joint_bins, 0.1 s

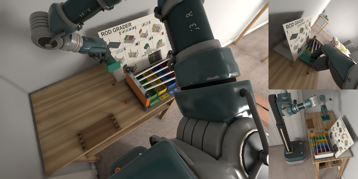R joints 119 19 -124 100 -82 104 -22, 506 -120 256, 1 -11 -99, 2 -99 11, 0, tips 15 39 124, 23 53 125, 7 53 125, -10 42 56, -22 42 51. Torso joints 703. Base. Head -32 59. Camera 111 -37 629, 44 -28 -85, -53 -85 0

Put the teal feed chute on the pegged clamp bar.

133 140 125 142 125 128 130 0 128 128 128 128 128 128 128 128 128 128 128 128 128 128 128 128 128 128 128 128 128
